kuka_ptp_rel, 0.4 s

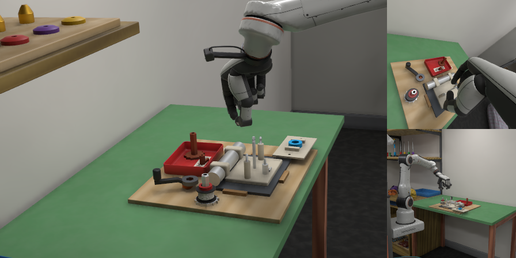R joints -23 -1 105 -61 77 60, 577 91 187, 1 -2 -100, 71 -70 2, 12, tips 24 43 154, 25 91 156, 9 61 105, -14 57 94, -30 55 84. Torso joints 324. Base. Camera -66 1254 659, 52 -78 -34, -84 -53 -6

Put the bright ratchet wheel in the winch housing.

PTP_REL {A1 -4.17, A2 7.75, A3 -2.87, A4 2.38, A5 -8.50, A6 1.43}
GRIP(11.8)
